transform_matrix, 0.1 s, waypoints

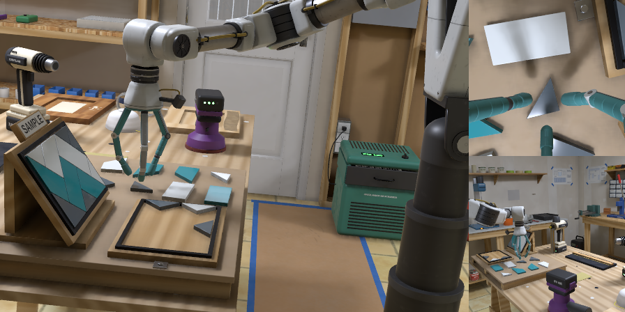R 590 -220 87, 0 -1 -100, 75 66 -1, 40, tips 0 -27 200, 23 13 199, -23 13 199. Base. Camera 450 1139 534, -4 -96 -28, -100 2 9
matrix: -0.660 0.751 -0.003 0.590 0.751 0.660 -0.006 -0.220 -0.003 -0.007 -1.000 0.087; gripper: 0.040; thumb: 0.000 -0.027 0.200; index: 0.023 0.013 0.199; middle: -0.023 0.013 0.199
base: 0.000 0.000 0.000

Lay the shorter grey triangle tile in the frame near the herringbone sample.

matrix: -0.667 0.745 -0.004 0.594 0.745 0.667 0.000 -0.222 0.003 -0.003 -1.000 0.067; gripper: 0.039; thumb: 0.000 -0.026 0.200; index: 0.022 0.013 0.199; middle: -0.022 0.013 0.199
base: 0.000 0.001 0.000
